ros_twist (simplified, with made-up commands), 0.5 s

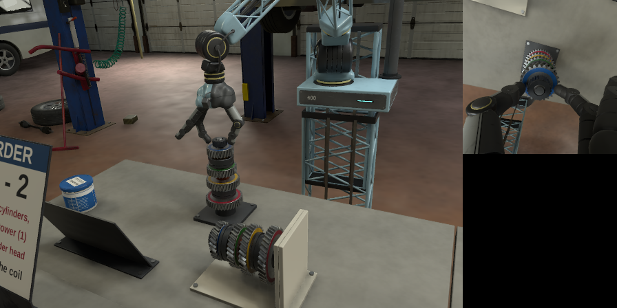R 682 -201 1194, 0 -1 -100, 15 -99 1, 53, tips 0 -39 176, 30 122 159, 0 37 178, -30 123 159. Base. Camera 1664 372 1628, -81 -44 -40, -45 89 -7

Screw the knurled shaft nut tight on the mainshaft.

twist: {linear: {x: 0.000, y: -0.001, z: -0.001}, angular: {x: 0.00, y: 0.00, z: 0.00}}
gripper: {position: 0.043}
thumb: {thumb_x: 0.000, thumb_y: 0.010, thumb_z: 0.000}
index: {index_x: 0.000, index_y: -0.002, index_z: 0.002}
middle: {middle_x: 0.000, middle_y: -0.011, middle_z: 0.000}
ring: {ring_x: 0.000, ring_y: 0.000, ring_z: 0.000}
cmd_vel: {linear: {x: 0.000, y: 0.000}, angular: {z: 0.000}}
